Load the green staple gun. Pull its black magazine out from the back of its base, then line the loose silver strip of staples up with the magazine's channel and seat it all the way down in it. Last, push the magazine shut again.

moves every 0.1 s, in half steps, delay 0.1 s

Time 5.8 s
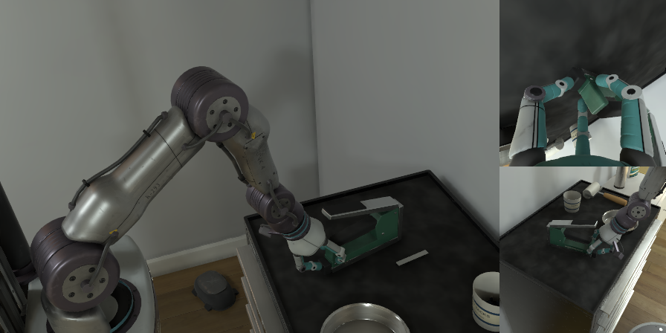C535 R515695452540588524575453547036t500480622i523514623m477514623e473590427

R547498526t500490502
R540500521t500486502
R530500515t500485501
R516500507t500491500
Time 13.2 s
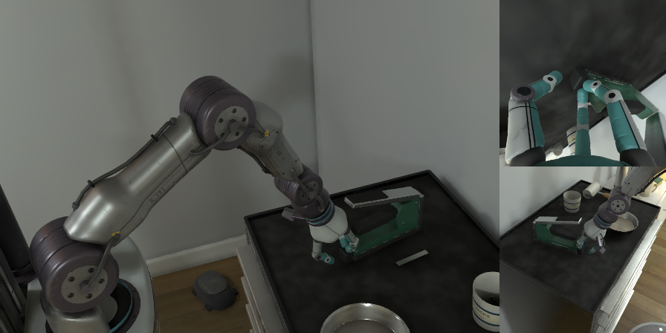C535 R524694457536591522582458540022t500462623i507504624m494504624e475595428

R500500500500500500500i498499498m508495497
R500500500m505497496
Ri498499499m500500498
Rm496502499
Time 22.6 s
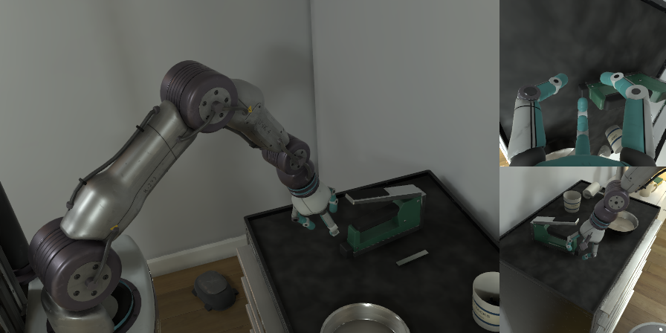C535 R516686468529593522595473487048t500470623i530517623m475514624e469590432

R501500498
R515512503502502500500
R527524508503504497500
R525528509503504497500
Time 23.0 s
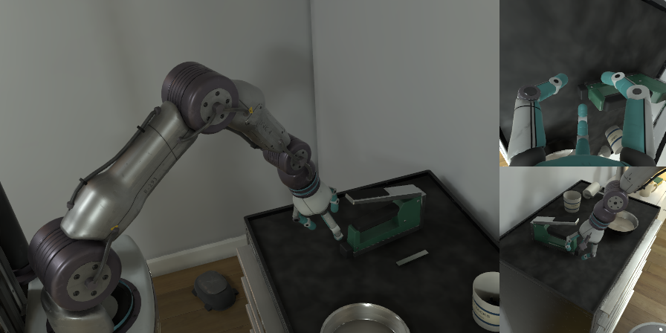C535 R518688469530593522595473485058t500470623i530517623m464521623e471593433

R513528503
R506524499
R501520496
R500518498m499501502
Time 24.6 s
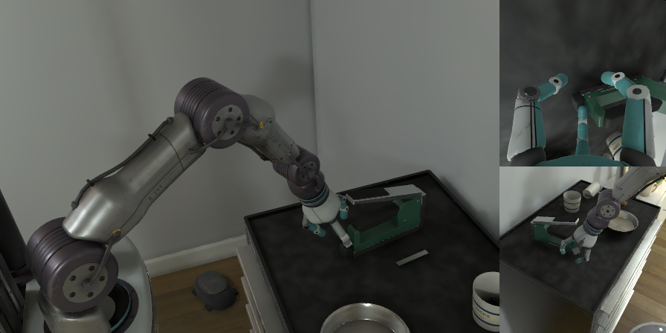C535 R521694470531592523595472484057t500470623i530517623m464521620e473598434

Rm507496504
Rm507496504
Rm507496504
R484522528m507496504
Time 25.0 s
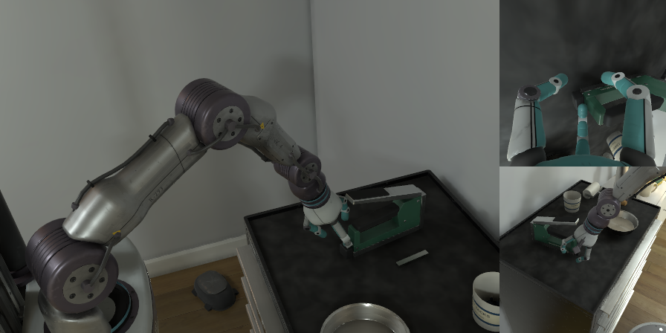C535 R522694469531592523595472484054t500470623i530517623m468518620e474598434

R485524530
R485526530m506496504
R505502503500500500500
hold
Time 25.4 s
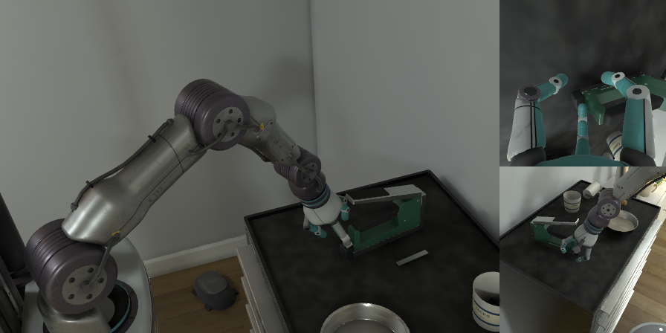C535 R522693468531592523595472484053t500470623i530517623m470517621e474599434

hold
R489506515m500500501
R490506511
R490506511
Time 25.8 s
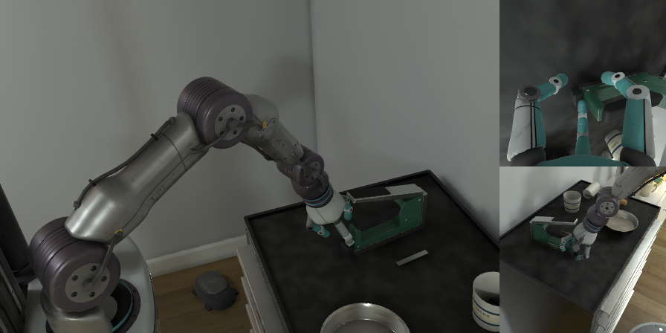C535 R523693468532592523594472484051t500470623i530517623m472516624e474598433

R487500513
R483494516502500501500
R483492516
R484492512502502501500
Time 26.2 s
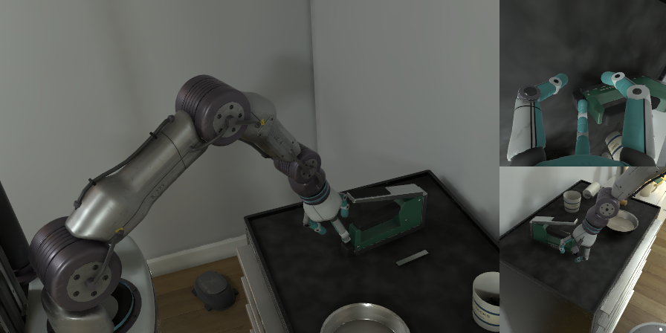C535 R521692471531592523595472484050t500470623i530517623m473516624e473597434

R489496507
R494498501502500500500
hold
hold
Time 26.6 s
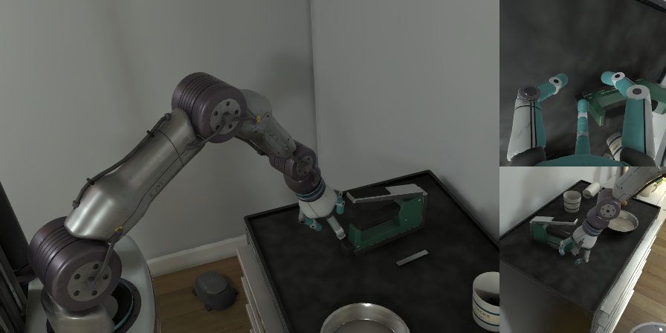C535 R519692472531592524595473483050t500470623i530517623m473515624e472596435

Rm495503501
Rm491505500
Rm491505499
hold
hold
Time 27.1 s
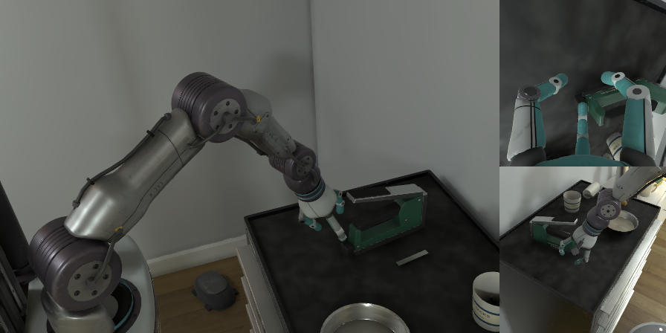C535 R519692472531592524595473483056t500470623i530517623m466520624e471596435

hold
Rm499501500
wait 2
R498496490503496493500t500506500i490494500m510494500
R496494484507492486500
R495492479509490477500t500506500i489494500m510494500
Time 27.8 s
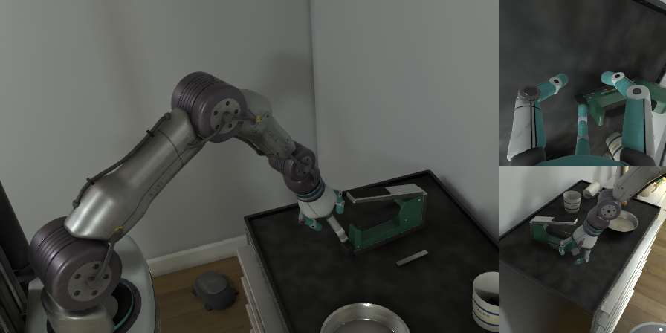C535 R519692472532591525594471484055t500471623i529517623m465520623e471596435

R494490475512488473500t500505500i495497500m511494500
R496494472511488469500t500502499i498499499m504498499
R498498474511488467500t500510497i490494496m510494497
R501498477509490469500t500501500i498499500m505497500
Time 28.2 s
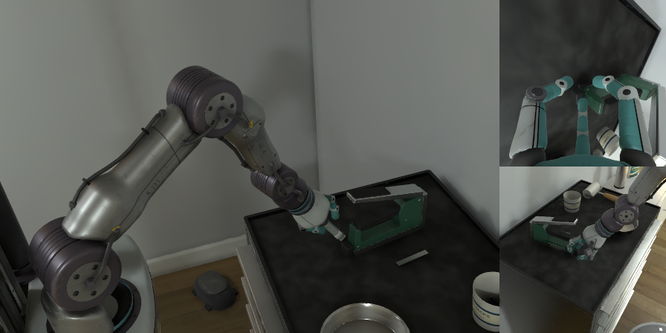C535 R519690468547581535588454488033t500478623i519511623m477513623e471593432

R502498481506492474500m503498501
R503500485504494481500t500500501i499500500m501499500
R501500487503496487500t500499500i502501500m501500500
Rt500499500i501501500
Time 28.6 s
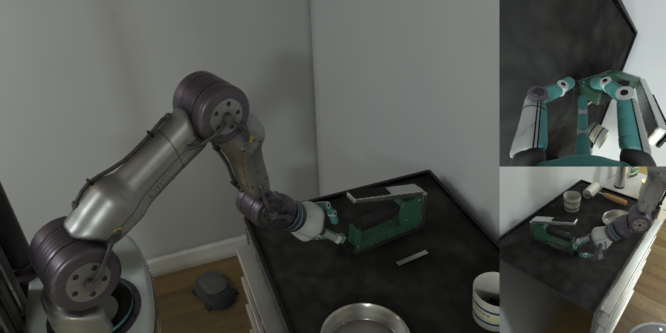C535 R519690465559569542578438491026t500480623i516509623m482511623e473595432

R501500496501500498500i502501501
hold
hold
hold
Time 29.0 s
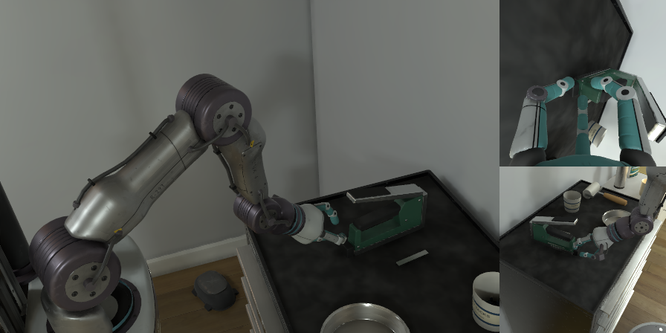C535 R519690464561567543576436491027t500480623i518510623m482510623e473596432

hold
hold
R499498494
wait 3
R508508500
R517514502
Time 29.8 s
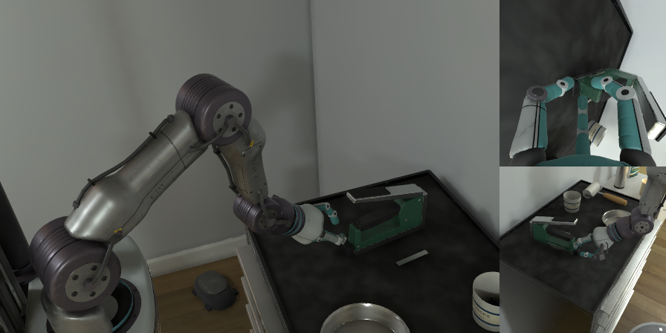C535 R519690464561567543576436491027t500480623i518510623m482510623e473596432

R517516502500502500500
R510516500
R503514497
R499512496500500500500
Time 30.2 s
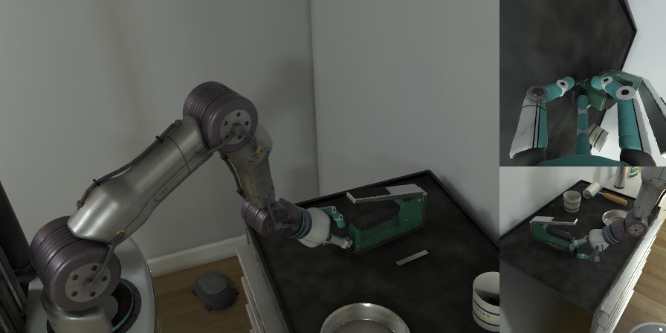C535 R522694465561567542576436490027t500480623i518510623m482510623e475600433

R497506497
hold
Rm500500501
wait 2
R496510499
R491516498
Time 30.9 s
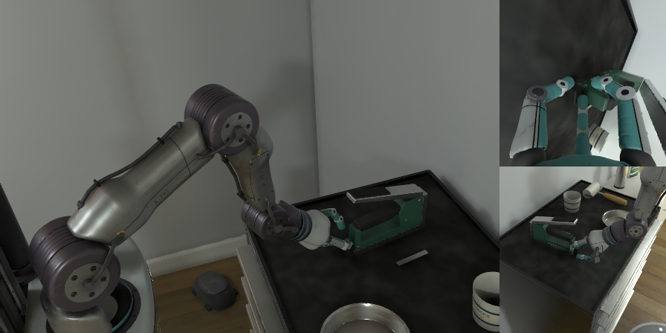C535 R522694465562566542576436491027t500480623i518510623m483510623e476601433

R485516495m499501501
R477516491499500504500
R504500501500500500500
Rm498501502
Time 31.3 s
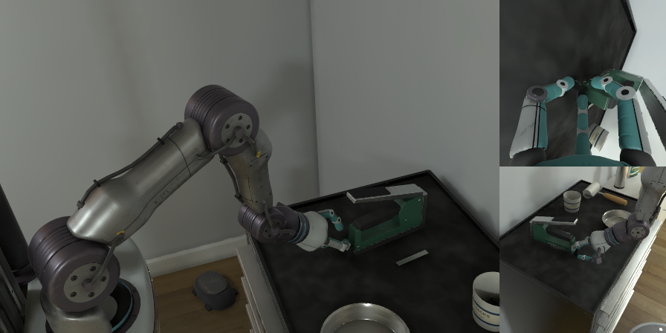C535 R521695464562566543575435491026t500480623i518510623m484509622e476601433

Rm497502502
Rm499501501
hold
R498498499
R498492499501502504500m498501500
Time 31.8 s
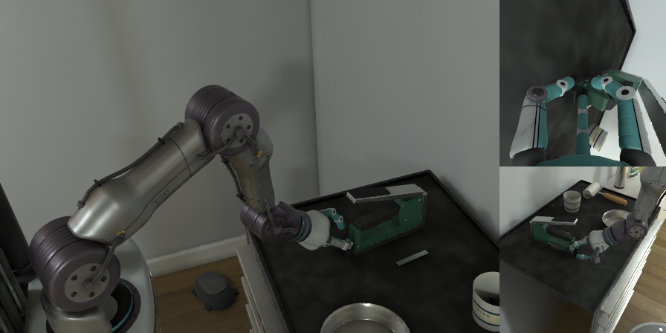C535 R523694465562565543575434491027t500480623i518510623m482510623e476601433

R496488501499502506500
Rm500500499
hold
R499498496
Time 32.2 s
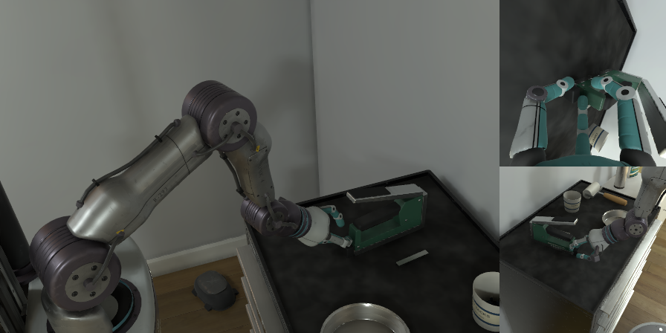C535 R522693466561567542577437490028t500480623i518510623m481511623e475599433

hold
hold
R501502496500500502500
R501506496499500502500
R497512495495500505500
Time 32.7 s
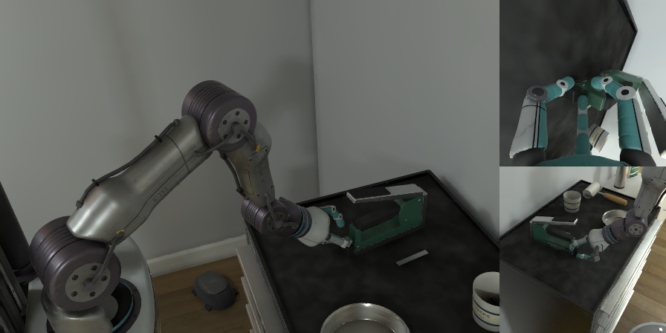C535 R522693465560568542577437490028t500480623i518510623m482511623e475599433

R490516494494498508500
R484512492494498510500
R479512489493500512500m500500501
R477510491490500517500
